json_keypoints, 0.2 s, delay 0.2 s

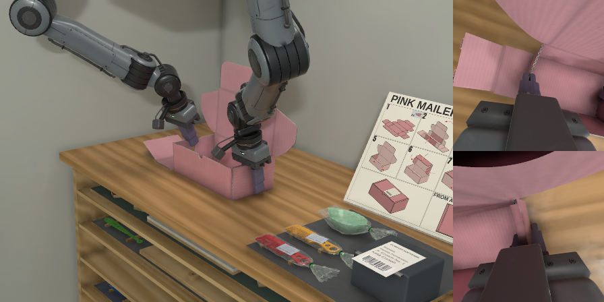R 360 -21 22, 25 -1 -97, -4 -100 0, 16. L 350 231 78, 47 4 -88, 8 -100 0, 2. Base. Camera -646 -1022 603, 63 70 -33, 75 -66 4
{"right": {"points": [330.5, -20.7, 138.2, 360.6, -3.2, 21.9, 359.3, -39.5, 21.8]}, "left": {"points": [293.4, 226.1, 183.5, 350.5, 220.2, 77.5, 348.7, 242.0, 77.6]}, "base": [0.0, 0.0, 0.000]}

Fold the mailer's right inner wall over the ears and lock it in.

{"right": {"points": [327.1, -22.9, 137.7, 358.5, -9.5, 21.7, 357.3, -39.1, 21.7]}, "left": {"points": [288.2, 224.9, 183.9, 345.5, 207.3, 77.5, 341.7, 253.0, 77.7]}, "base": [-0.1, 0.0, 0.000]}
